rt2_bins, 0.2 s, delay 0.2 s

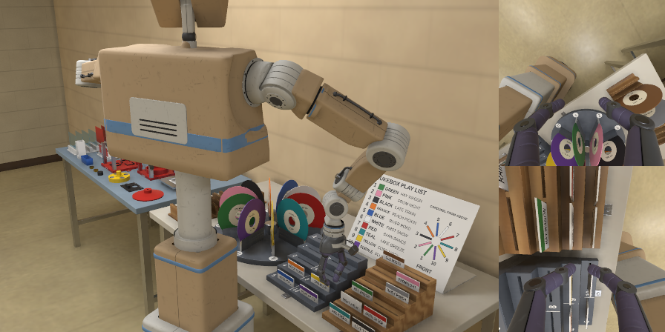R 191 -350 105, -1 0 -100, -94 35 1, 17, tips 0 -17 146, 0 17 147. L 266 416 310, -5 -3 -100, 82 58 -6, 52, tips 0 34 146, 0 -34 146. Base. Camera -1020 -877 880, 79 53 -31, 55 -83 -1

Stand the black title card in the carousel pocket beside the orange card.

0 110 98 119 128 125 128 219 128 128 128 128 128 128 128 128 128 128 128 128 149 128 128 128 128 128 128 128 128 128
